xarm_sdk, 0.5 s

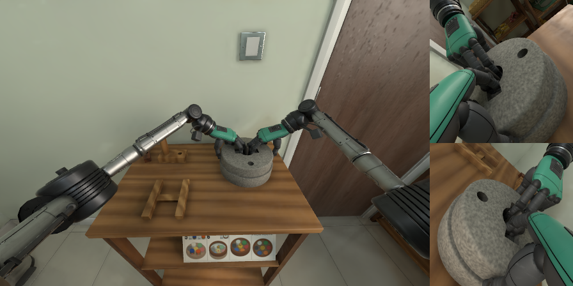R 634 -115 67, 3 13 -99, -9 99 13, 67, tips 15 5 125, 22 86 126, 6 88 125, -10 43 55, -22 42 51. L 622 10 69, 5 -16 -99, -14 98 -17, 67, tips 13 -4 124, 23 -85 126, 8 -87 126, -10 -43 55, -22 -42 51. Base. Camera 177 10 437, 81 11 -57, 12 -99 -2
right.set_servo_cartesian([634.3, -114.8, 67.0, 172.7, 2.2, -175.0])
right.set_gripper_position(596)
right.move_thumb(14.6, 4.8, 124.6)
right.move_index(22.2, 86.1, 125.8)
right.move_middle(6.4, 88.0, 125.3)
right.move_ring(-10.0, 43.3, 55.4)
right.move_little(-21.9, 41.7, 50.8)
left.set_servo_cartesian([622.0, 9.9, 69.1, -170.3, 1.7, -171.5])
left.set_gripper_position(592)
left.move_thumb(13.2, -4.3, 124.2)
left.move_index(22.8, -84.9, 125.6)
left.move_middle(7.7, -87.4, 125.5)
left.move_ring(-10.4, -43.4, 55.5)
left.move_little(-22.1, -41.9, 50.7)
base.move(0.0, 0.0, 0.0)

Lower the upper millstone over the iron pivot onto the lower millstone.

right.set_servo_cartesian([634.6, -116.6, 68.3, 172.8, 2.2, -174.9])
right.set_gripper_position(626)
right.move_thumb(14.8, 3.6, 124.6)
right.move_index(22.4, 87.5, 125.8)
right.move_middle(6.5, 89.4, 125.3)
right.move_ring(-10.2, 43.6, 55.2)
right.move_little(-21.4, 41.7, 50.7)
left.set_servo_cartesian([621.9, 11.5, 70.5, -170.4, 1.6, -171.6])
left.set_gripper_position(625)
left.move_thumb(13.0, -2.8, 124.2)
left.move_index(22.7, -87.2, 125.6)
left.move_middle(7.6, -89.6, 125.5)
left.move_ring(-10.7, -43.7, 55.3)
left.move_little(-21.7, -41.8, 50.6)
base.move(-0.1, 0.0, 0.0)
